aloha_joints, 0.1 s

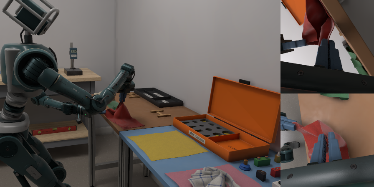R joints 53 3 -33 79 52 -105 129, 524 4 116, 1 41 -91, 99 10 5, 7. L joints 4 32 -57 117 -62 -41 125, 425 47 36, 93 -34 -8, 21 72 -66, 2. Torso joints 364. Base. Camera -1 -1504 526, 38 90 -23, 92 -38 3
[0.067, 0.557, -1.001, 2.034, -1.078, -0.719, 2.173, 0.02, 0.922, 0.060, -0.584, 1.379, 0.915, -1.826, 2.257, 0.06, 0.364, 0.000, 0.000, 0.000]

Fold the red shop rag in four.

[0.030, 0.546, -0.960, 2.026, -1.095, -0.683, 2.311, 0.00, 0.946, 0.038, -0.625, 1.351, 0.885, -1.835, 2.256, 0.04, 0.364, 0.000, 0.000, 0.000]
